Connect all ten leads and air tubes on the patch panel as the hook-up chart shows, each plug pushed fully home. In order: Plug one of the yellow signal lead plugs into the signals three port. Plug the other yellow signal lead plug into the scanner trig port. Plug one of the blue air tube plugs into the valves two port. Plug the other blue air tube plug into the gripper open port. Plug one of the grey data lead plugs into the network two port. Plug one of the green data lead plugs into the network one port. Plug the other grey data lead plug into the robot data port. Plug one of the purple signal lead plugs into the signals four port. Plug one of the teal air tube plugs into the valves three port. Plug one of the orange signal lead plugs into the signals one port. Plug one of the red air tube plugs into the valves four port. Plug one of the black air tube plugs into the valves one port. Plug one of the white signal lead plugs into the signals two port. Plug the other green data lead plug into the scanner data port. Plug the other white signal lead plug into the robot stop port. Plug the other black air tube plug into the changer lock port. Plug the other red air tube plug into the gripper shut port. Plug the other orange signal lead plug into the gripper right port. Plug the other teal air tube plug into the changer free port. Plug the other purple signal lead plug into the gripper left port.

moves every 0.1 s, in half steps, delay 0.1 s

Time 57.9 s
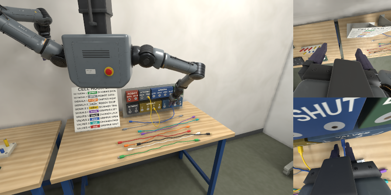C522 R557649581482585549593500536023e579547486 L328536527502599510600498499094e316471445

R444422461498472501500
R435424466498470501500
R432424469500470500500
R427428470501472502500
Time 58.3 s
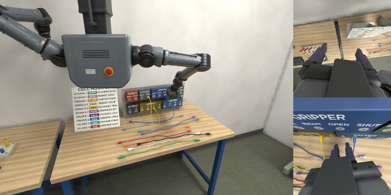C522 R546631573472586544584500554023e582533480 L328536527502599510600498499094e316471445

R422434469500472503503
R412446470498470501500
R406458472500470500500
R400474469501472502500
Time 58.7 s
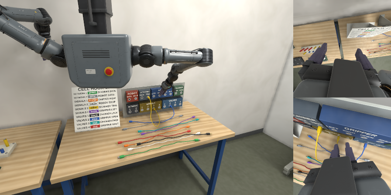C522 R529617566463585537570500571023e583527478 L329536527502599510600498499094e316471445

R399488470500472503503
R399504470498474501500
R400518469500478500500
R406534467500480500500e483560538
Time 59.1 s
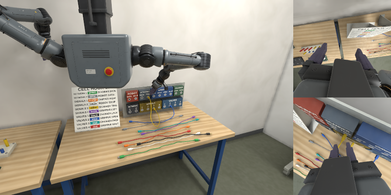C522 R507614559456585528554500584027e582535483 L329536527502599510600498499094e316471445

R413548469500484500500e478562539
R417556471500486500500
R422564469498488501500
R429572471498490501500
